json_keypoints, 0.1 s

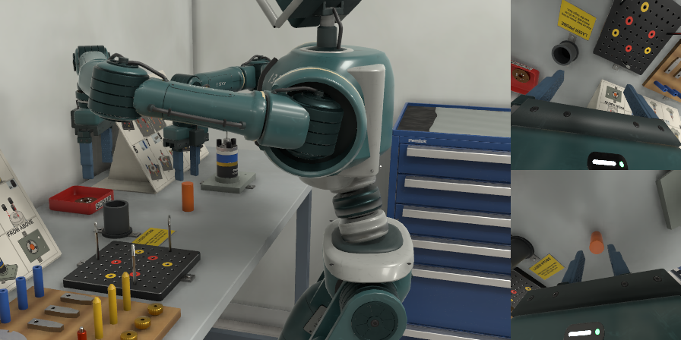R 355 -243 96, 1 -1 -100, -53 -85 0, 43. L 483 21 188, 0 0 -100, 0 100 0, 110. Base. Camera 28 1324 570, 10 -95 -28, -99 -10 1
{"right": {"points": [354.4, -241.8, 215.9, 371.7, -216.0, 95.8, 338.5, -269.4, 96.0]}, "left": {"points": [483.1, 21.2, 307.5, 483.0, 86.3, 187.5, 483.3, -43.7, 187.5]}, "base": [0.0, 0.0, 0.000]}

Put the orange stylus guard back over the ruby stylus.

{"right": {"points": [353.8, -241.8, 215.1, 371.5, -215.4, 95.1, 338.5, -268.9, 95.0]}, "left": {"points": [483.0, 21.2, 307.6, 482.9, 86.2, 187.6, 483.1, -43.8, 187.6]}}
